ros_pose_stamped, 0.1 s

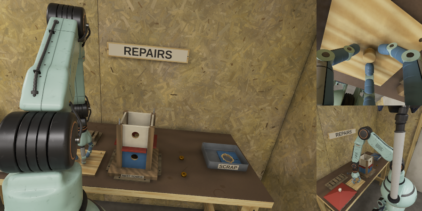R 370 107 27, 1 1 -100, 1 -100 -1, 38, tips 0 -27 147, 23 13 146, -23 14 146. Base. Camera -339 -224 610, 93 -1 -37, 3 -100 9
pose: {position: {x: 0.3697, y: 0.1067, z: 0.0270}, orientation: {x: -1.000, y: -0.004, z: -0.003, w: 0.003}}
gripper: {position: 0.0380}
thumb: {thumb_x: 0.0000, thumb_y: -0.0275, thumb_z: 0.1466}
index: {index_x: 0.0229, index_y: 0.0131, index_z: 0.1464}
middle: {middle_x: -0.0232, middle_y: 0.0140, middle_z: 0.1461}
base: {forward: 0.0000, left: 0.0000, turn_left: 0.000}

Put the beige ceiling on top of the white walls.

pose: {position: {x: 0.3698, y: 0.1069, z: 0.0268}, orientation: {x: -1.000, y: -0.004, z: -0.003, w: 0.003}}
gripper: {position: 0.0322}
thumb: {thumb_x: 0.0000, thumb_y: -0.0225, thumb_z: 0.1466}
index: {index_x: 0.0189, index_y: 0.0111, index_z: 0.1464}
middle: {middle_x: -0.0202, middle_y: 0.0120, middle_z: 0.1461}
base: {forward: 0.0001, left: 0.0000, turn_left: 0.000}
